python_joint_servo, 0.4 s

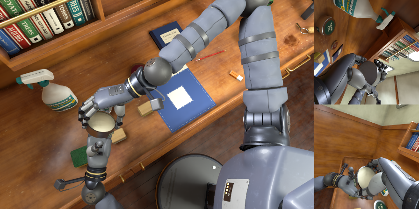R joints -39 121 42 126 60 -17 83, 514 -128 268, 20 54 -82, 90 24 37, 76, tips 15 2 125, 21 92 125, 4 94 125, -13 90 122, -28 90 109. L joints 32 2 -33 83 -53 48 -112, 523 -121 253, -21 -51 84, -39 83 41, 96, tips 15 13 123, 21 -106 124, 3 -106 125, -12 -107 122, -28 -104 102. Torso joints 683. Camera 364 0 868, 1 -35 -94, -98 -21 6
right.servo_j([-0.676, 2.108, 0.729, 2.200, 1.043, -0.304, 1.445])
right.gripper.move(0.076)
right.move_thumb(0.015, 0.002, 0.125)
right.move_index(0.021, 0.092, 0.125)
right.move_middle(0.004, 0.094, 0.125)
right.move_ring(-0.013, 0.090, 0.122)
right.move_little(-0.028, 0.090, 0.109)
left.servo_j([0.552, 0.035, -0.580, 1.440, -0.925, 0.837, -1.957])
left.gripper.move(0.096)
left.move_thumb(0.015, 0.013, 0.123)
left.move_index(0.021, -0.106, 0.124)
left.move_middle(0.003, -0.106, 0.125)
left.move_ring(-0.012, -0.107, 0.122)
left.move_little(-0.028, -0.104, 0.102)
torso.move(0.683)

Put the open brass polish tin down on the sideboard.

right.servo_j([-0.385, 2.151, 0.480, 2.177, 1.517, -0.224, 1.063])
right.gripper.move(0.061)
right.move_thumb(0.015, 0.030, 0.124)
right.move_index(0.020, 0.076, 0.126)
right.move_middle(0.004, 0.086, 0.125)
right.move_ring(-0.012, 0.086, 0.122)
right.move_little(-0.028, 0.091, 0.109)
left.servo_j([0.529, 0.050, -0.558, 1.418, -0.905, 0.884, -1.991])
left.move_middle(0.003, -0.107, 0.125)
left.move_little(-0.028, -0.105, 0.102)
